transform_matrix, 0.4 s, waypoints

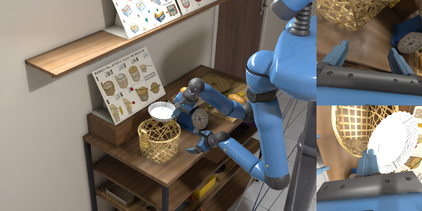R 523 109 1034, 48 3 -87, 86 15 48, 2. L 412 90 898, 75 -29 -59, -4 -91 40, 94. Base. Camera -333 1556 2140, 47 -71 -53, -83 -55 0
right matrix: -0.145 0.863 0.484 0.523 0.988 0.149 0.030 0.109 -0.046 0.483 -0.874 1.034; gripper: 0.002
left matrix: 0.655 -0.038 0.755 0.412 0.283 -0.914 -0.292 0.090 0.701 0.405 -0.588 0.898; gripper: 0.094
base: 0.000 0.000 0.000

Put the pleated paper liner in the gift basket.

right matrix: -0.138 0.919 0.369 0.510 0.990 0.131 0.045 0.146 -0.007 0.372 -0.928 1.017; gripper: 0.000
left matrix: 0.655 -0.039 0.754 0.412 0.282 -0.914 -0.292 0.090 0.700 0.404 -0.588 0.898
